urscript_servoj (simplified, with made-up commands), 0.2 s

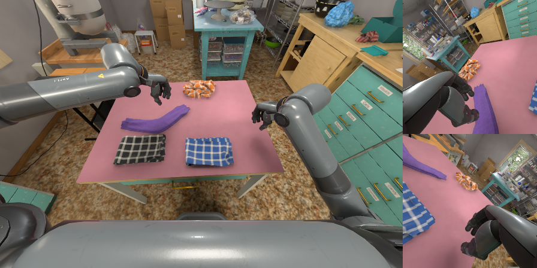R joints 6 40 -7 135 36 -92 21, 490 -245 259, -4 -2 -100, 97 25 -5, 26, tips 17 25 124, 25 68 125, 6 68 125, -14 68 121. L joints 66 79 -66 123 68 -54 42, 580 164 317, -1 0 -100, -91 42 1, 30, tips 16 -24 124, 26 -70 125, 6 -70 125, -15 -70 121. Torso joints 635. Base. Head 0 54. Camera 123 0 695, 58 0 -81, 0 -100 0
right: servoj([0.0999, 0.6990, -0.1212, 2.3530, 0.6321, -1.6013, 0.3612])
right: rq_move(186)
right: set_thumb([0.017, 0.025, 0.124])
right: set_index([0.025, 0.068, 0.125])
right: set_middle([0.006, 0.068, 0.125])
right: set_ring([-0.014, 0.068, 0.121])
left: servoj([1.1578, 1.3833, -1.1568, 2.1431, 1.1839, -0.9413, 0.7325])
left: rq_move(176)
left: set_thumb([0.016, -0.024, 0.124])
left: set_index([0.026, -0.070, 0.125])
left: set_middle([0.006, -0.070, 0.125])
left: set_ring([-0.015, -0.070, 0.121])
set_torso([0.635])
set_base([0.000, 0.000, 0.0000])
set_head([-0.0008, 0.9493])

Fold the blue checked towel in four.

right: servoj([0.1149, 0.6707, -0.2625, 2.3704, 0.5235, -1.6289, 0.4677])
right: rq_move(187)
right: set_thumb([0.017, 0.026, 0.124])
right: set_index([0.026, 0.068, 0.125])
right: set_ring([-0.015, 0.068, 0.121])
left: servoj([1.1575, 1.3831, -1.1569, 2.1424, 1.1839, -0.9405, 0.7320])
left: rq_move(175)
left: set_index([0.025, -0.069, 0.125])
left: set_ring([-0.014, -0.070, 0.121])
set_base([0.000, 0.000, 0.0003])
set_head([-0.0008, 0.9472])
